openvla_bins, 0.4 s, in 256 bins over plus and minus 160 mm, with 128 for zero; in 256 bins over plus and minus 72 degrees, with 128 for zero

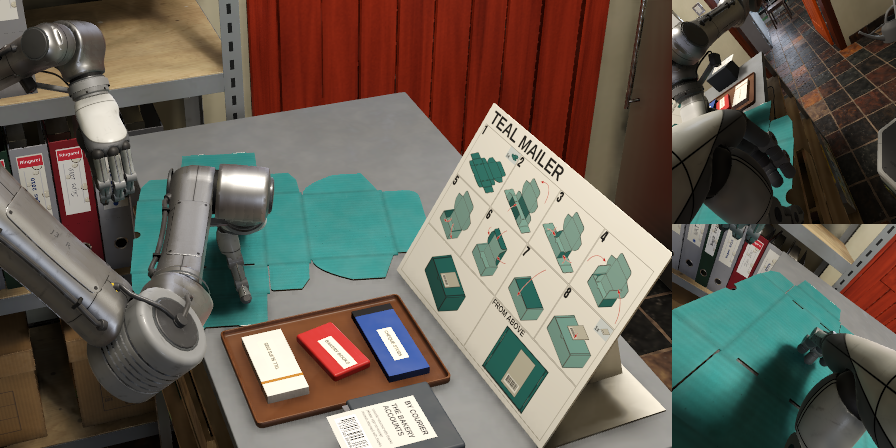R -158 74 1692, 1 84 54, -17 -53 83, 104, tips 6 -39 115, 25 142 112, 9 137 116, -12 143 108. L -372 -57 1757, 0 83 55, -50 -48 72, 27, tips 15 -29 134, 25 -73 135, 6 -73 135, -11 -74 131. Base. Camera 1864, 0 -83 -55

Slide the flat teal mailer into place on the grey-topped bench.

132 140 137 128 129 129 255 128 128 128 128 128 128 128 129 127 128 128 128 128 128 128 128 128 128 69 128 128 128 128 128 128 128 128 128 128 128 128 128 128 128
